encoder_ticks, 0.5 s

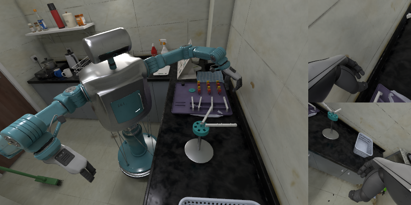R joints 101 62 -60 102 93 -97 13, 489 -309 312, -24 -9 -97, 84 47 -26, 52, tips 15 14 124, 21 80 125, 4 80 125. L joints 127 94 -106 105 69 -70 37, 477 549 226, 0 1 -100, -91 -41 -1, 20, tips 15 -30 125, 24 -65 126, 6 -64 125. Torso joints 225. Base. Camera 858 -181 766, -69 36 -62, 55 82 -14
3198,2748,1368,3207,3112,942,2192,52,15,14,124,21,80,125,4,80,125,3497,3120,845,3242,2831,1255,2470,20,15,-30,125,24,-65,126,6,-64,125,225,0,0,2048

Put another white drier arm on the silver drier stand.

3198,2748,1368,3207,3112,942,2192,52,15,14,124,21,80,125,4,80,125,3343,3103,740,3207,2646,1384,2798,20,15,-30,125,24,-64,126,6,-64,125,225,0,0,2048
